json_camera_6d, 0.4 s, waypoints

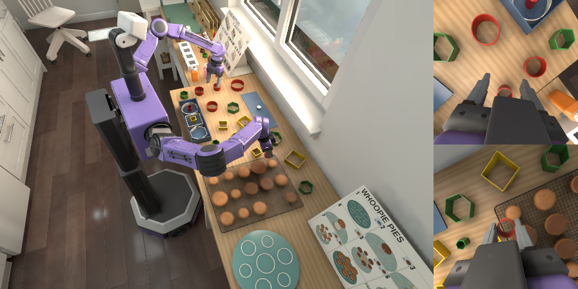R 257 34 1196, 36 54 76, 8 79 -60, 39. L -22 -383 1524, -14 75 65, -82 -46 34, 67. Base. Camera 1928, 0 -60 -80
{"right": {"position": [0.257, 0.034, 1.196], "rotation": [0.930, -0.274, -0.243, 0.076, 0.793, -0.604], "gripper": 0.039}, "left": {"position": [-0.022, -0.383, 1.524], "rotation": [-0.552, 0.487, -0.677, -0.822, -0.455, 0.343], "gripper": 0.067}, "base": [0.000, 0.000, 0.000]}

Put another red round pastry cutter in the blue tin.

{"right": {"position": [0.191, -0.049, 1.260], "rotation": [0.862, -0.503, -0.067, 0.388, 0.739, -0.550], "gripper": 0.026}, "left": {"position": [0.002, -0.403, 1.585], "rotation": [-0.447, 0.593, -0.670, -0.891, -0.363, 0.273], "gripper": 0.067}, "base": [0.000, 0.000, 0.000]}
